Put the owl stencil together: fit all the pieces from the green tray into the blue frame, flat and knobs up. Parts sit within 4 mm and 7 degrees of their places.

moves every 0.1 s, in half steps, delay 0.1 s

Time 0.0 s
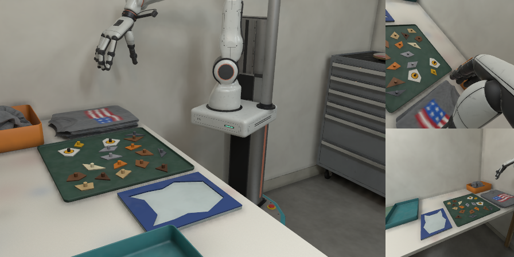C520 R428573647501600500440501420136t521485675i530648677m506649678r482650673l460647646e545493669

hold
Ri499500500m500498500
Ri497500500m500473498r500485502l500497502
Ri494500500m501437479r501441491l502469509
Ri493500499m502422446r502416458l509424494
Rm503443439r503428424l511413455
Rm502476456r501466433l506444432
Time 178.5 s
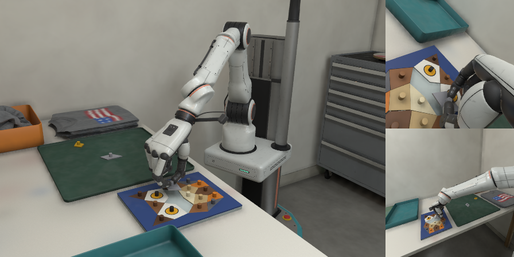C520 R487635494496600497434495425000t525551655i526580657m509564592r486560582l469559574e545539614

R501500502498500500500
hold
hold
hold
hold
hold
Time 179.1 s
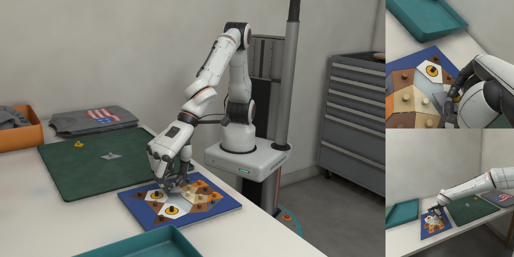C520 R488636493496600497433495426000t525551655i526580657m509564592r486560582l469559574e545539614

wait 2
R498504501
R498512501500498500500
R499516504
R499516504500498500500
R500512502
R500510502
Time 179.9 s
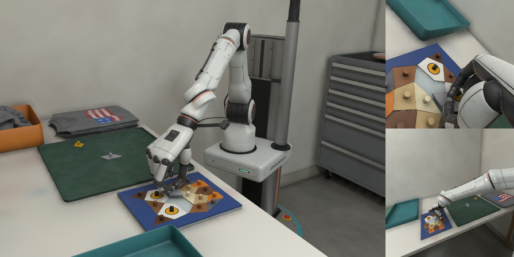C520 R488639493496600497434495425000t525551655i526580657m509564592r486560582l469559574e545539613

R499504506
R498500508
R497498505
R499498506
R499500504
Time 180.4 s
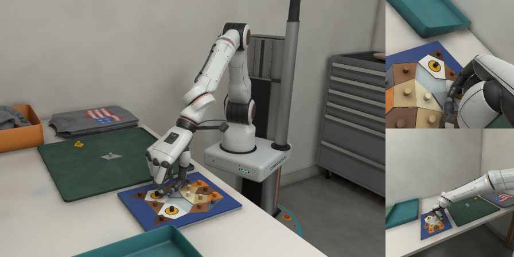C520 R487641494496600497434495425000t525551655i526580657m509564592r486560582l469559574e544539613

hold
Rt500503499i500497499l501499500
Rt500502499m500499502r500500501l501499502
Rm500499503r500499502
Rm500499503r500499503l501499502
Ri501498499r500500501
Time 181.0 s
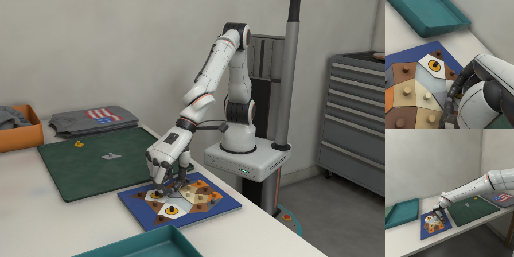C520 R487641494496600497434495425000t525551655i526580657m509562594r486560583l469558576e544539613

Rt500501500i500499500m500500499r500500499l500500499
R500496502t500499500i500501500r500501498
hold
Rt500498500i500502500
Rt500497500i499503500
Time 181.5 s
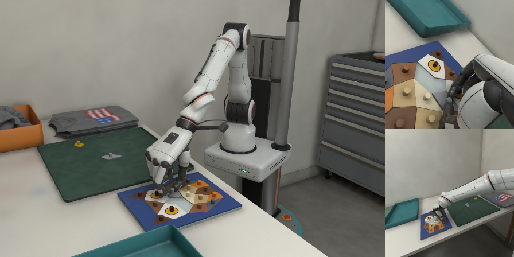C520 R487641494496600497434495425001t525550655i526581657m509562594r486560583l469558575e544539613

R501494502t500496500i499504500
R501488502t500498500i499504500m500500503r500499503l500500502
R500480502m500498505l500500504
R497472505500498500500m500497506l500500505
R489464510500496500500i500500499m500498505r500500503l500500504
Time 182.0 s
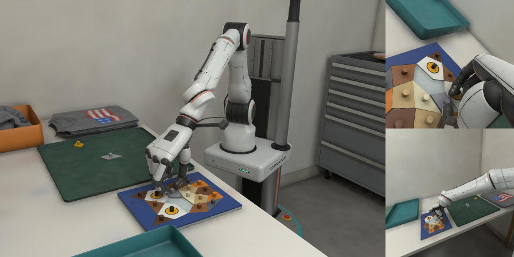C520 R487638494496600497434495425006t525547655i525587657m509561597r486559586l469558578e545539614

R474462521500492500500m500500503
R457466531500488500500m500501503r500500503l501500502
R440478543498484500500m500501503r500500503
R429486553498482500500l501499502
R426492558500480500500m500501502r500500503
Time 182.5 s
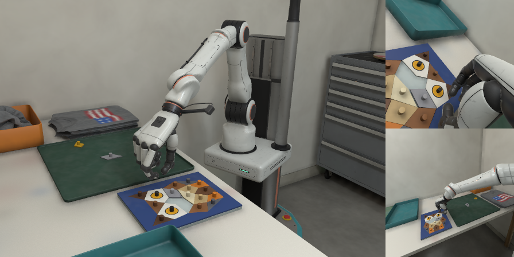C520 R476630502496600496443495418005t525547655i525587657m509560603r486559590l469557582e544537619

R430496559500478500500m500501502
R431498563500478500500m500501502r500499502l501499501
R430500569500478500500r500499502
R426500575500476500500l501499501
R427500581500474500500
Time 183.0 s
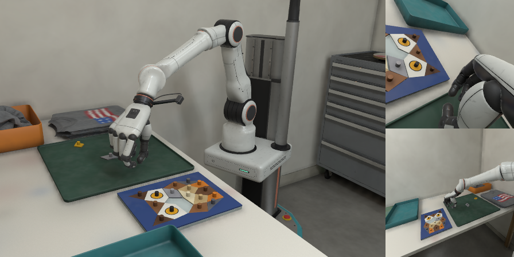C520 R457630519498600495461495408006t525547655i525587657m509561605r486558593l470556584e538537623

R425498589502472500500
R430502592502472499500
R432508595500472498500
R440514593500474500500
R448520588502476499500
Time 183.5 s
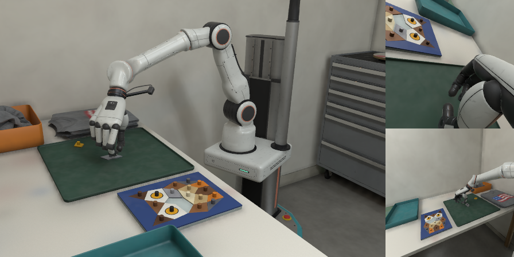C520 R438631543499600494487494401006t525547655i525587657m509561605r486558594l470555585e527540626

R459524576504480499500
R469524560504484499500
R483518537502488499500
R493514521
R498508508
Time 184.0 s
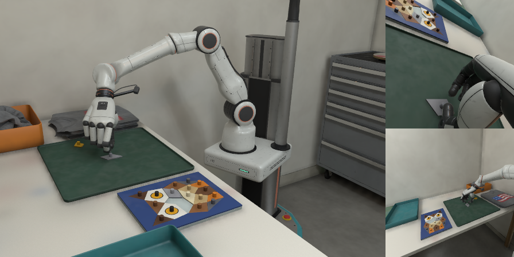C520 R429637559501600494503494400006t525547655i525587657m509561605r486558594l470555585e516544629

hold
R502498500
hold
hold
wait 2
R504498499
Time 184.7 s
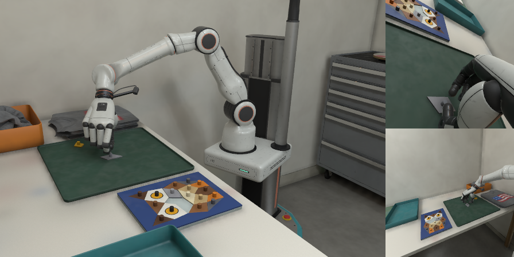C520 R428637560501600495502495400006t525547655i525587657m509561605r486558594l470555585e515545628

hold
hold
hold
R501506502
R501514502
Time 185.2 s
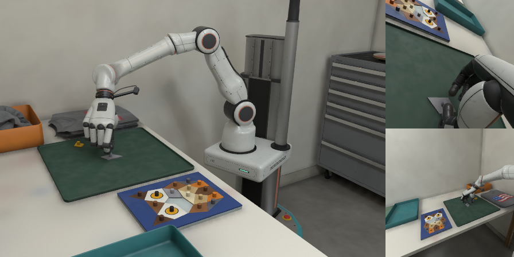C520 R429637559501600495502495400006t525547655i525587657m509561605r486558594l470555585e516545628

R500518502
R500516502t500503500i500497500
R501512502t500505500i501495500
R502506500
R502502500t500504500i501495500
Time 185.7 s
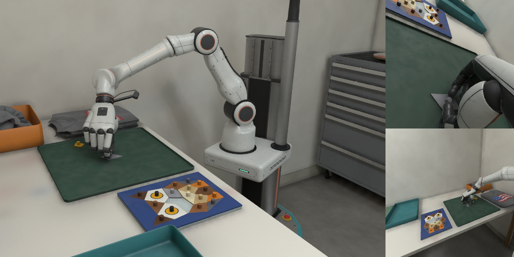C520 R429642560501600495502495400001t525550655i526584657m509561605r486558594l470555585e514545628

Rt500503500i500495500
Rt500499499i500499499
Rt500501498i500498498m500501497r500500497l500501497
Rm500499495r500500496l501500496
R502500500t500504499i500496499m500500495r500500496
Rm500500495r499500496l501501496
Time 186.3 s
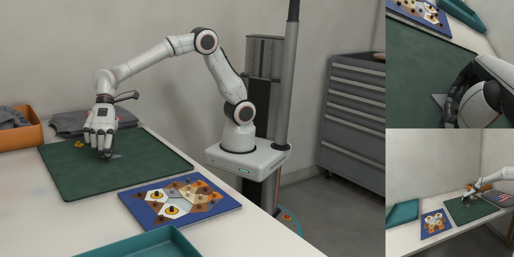C520 R429642560501600495502495400000t524551654i526581656m509562603r486558591l470556582e514545628

Rm500500495r499500496l500501496
Rm500500496r500500496
Rt501503499m500500496r500501496l500501497
Rm500501496r500501497l500501497
R501492502
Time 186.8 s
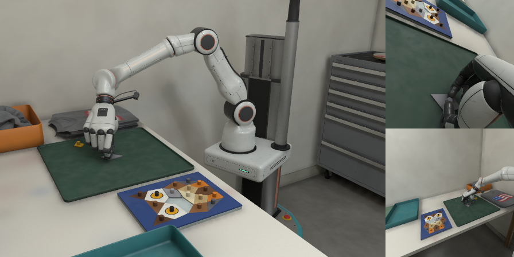C520 R429642559501600495502495400000t524551654i526580656m509561595r486557585l470557577e514545628

R502480500m500501498r499502498l500501498
R503466497500502500500
R507458489500504500500
R513456472500512500500
R522460454500522500500
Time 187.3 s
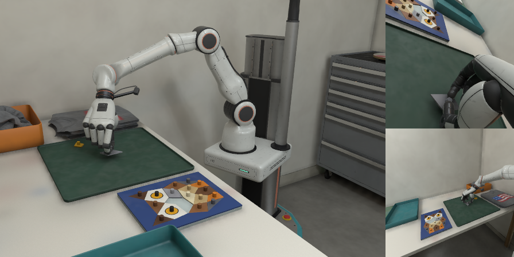C520 R429636558501600495501495400000t525551654i526580657m509563592r485560582l469559574e516544628

R535472430501534502500
R546484414500542502500
R550492411500542502500
R551496418500540502500
R549496427499536504500
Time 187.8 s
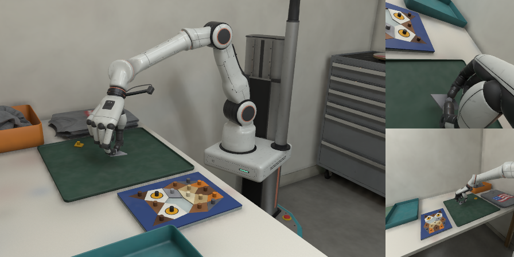C520 R438630539500600496469496405000t525551654i526580657m509563592r485560582l469559574e529539626

R547496435497532503500
R543498443497528503500
R542498446500526502500
R544498447500526502500
R544498447498526501500
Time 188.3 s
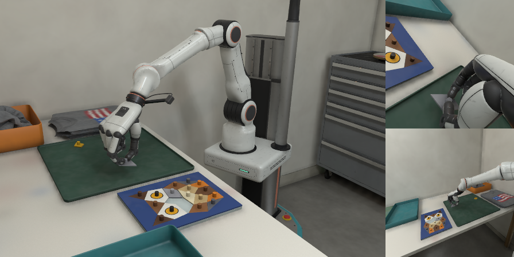C520 R450630522498600497442496419000t525551654i526580657m509563592r485560582l469559574e537538623

R545498451500524502500
R547498450500526500500
R553498445500530500500
R557500444500532502500
R564500441500534502500
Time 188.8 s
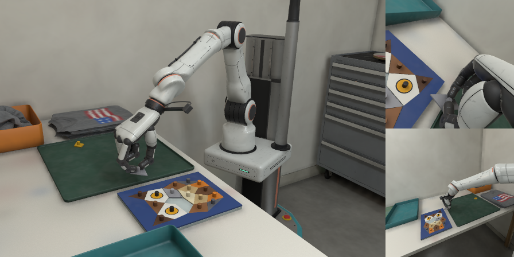C520 R462630507497600497423496437000t525551654i526580657m509563592r485560582l469559574e540539617

R578502433500540500500
R590506425502546500500
R597512425502546500500
R594516434502542500500
R578518451502534500500
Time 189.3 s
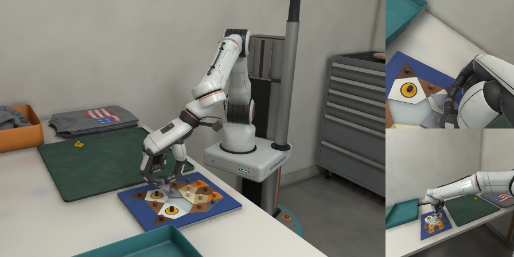C520 R484631487494600499404494472000t525551654i526580657m509563592r485560582l469559574e545545600

R560518465500526498500
R533514481500516498500
R514508493
R504502499
R501500502500500498500
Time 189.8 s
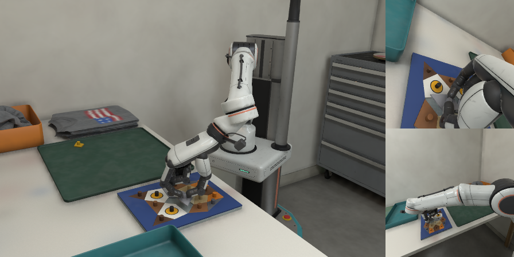C520 R497635478493600500401493493000t525551654i526580657m509563592r485560582l469559574e549554587

hold
hold
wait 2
R499498504
R497498503
hold
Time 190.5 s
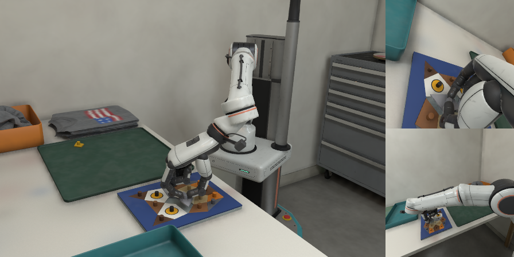C520 R497636478494600500400494493000t525551654i526580657m509563592r485560582l469559574e549554587

hold
hold
R501504504
R501512504
R500514502500498500500
R500512500
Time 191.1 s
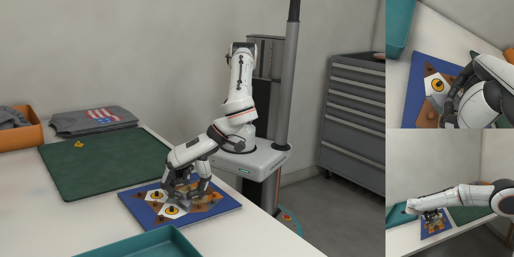C520 R497637479494600501400494493000t525551654i526580657m509563592r485560582l469559574e549554587

R500510502
R500508502
R501504502
R504502501
hold
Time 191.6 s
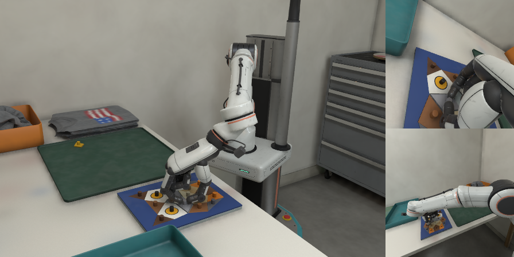C520 R497640478494600501401494492000t525551654i526580657m509563592r485560582l469559574e549555586

R500500502
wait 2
R500498502
hold
Rt500502499
R500496502t500501500i500499500
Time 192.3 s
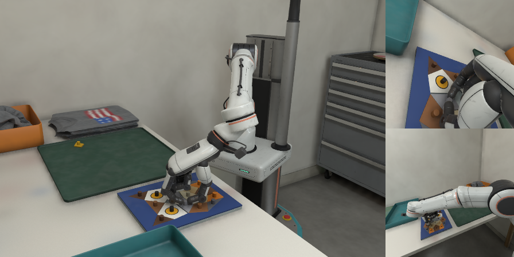C520 R498641478494600501401494492000t525551654i526580657m509563592r485560582l469559574e549555586

Rt500499500i500501500
Rt500499500
Rt500498500i500502500
R499496504t500497500i499503500
R499494504t500496500i499504500
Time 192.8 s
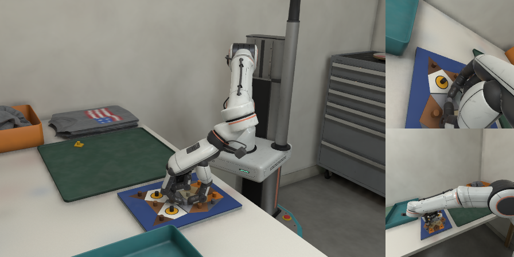C520 R498640478494600501401494492001t524550655i526582657m509563592r485560582l469559574e549555586

R500488502t500498500m500499504r500499503l500499502
R500482502m500499508r501497505
R497472503500498500500m499500509r501496505l501496505
R488466507500496500500m499500504r500497505l502497505
R468464515500492500500m500500503r500500503l501498505
